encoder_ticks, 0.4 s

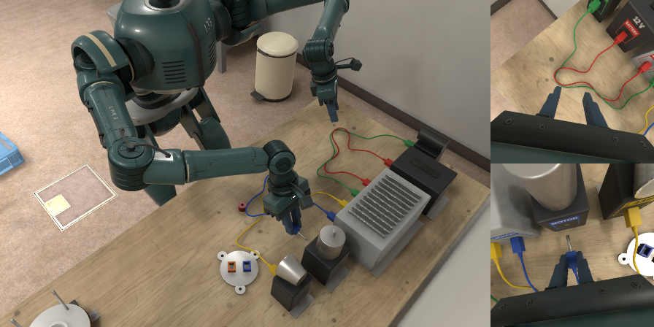R joints 89 22 -97 83 -108 73 -115, 578 -74 834, 34 2 -94, -1 -100 -2, 17. L joints 109 60 -109 127 -106 86 -78, 425 272 895, 31 21 -93, 58 -82 1, 42. Torso joints 300. Base. Camera 851 -531 1653, -46 47 -75, 70 72 2
3060,2301,946,2994,819,2874,743,17,3293,2734,803,3488,847,3026,1158,42,300,0,0,2048

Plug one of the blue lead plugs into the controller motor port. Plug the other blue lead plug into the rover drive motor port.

3058,2298,946,2983,820,2871,735,0,3293,2734,803,3488,846,3026,1158,42,300,0,0,2048
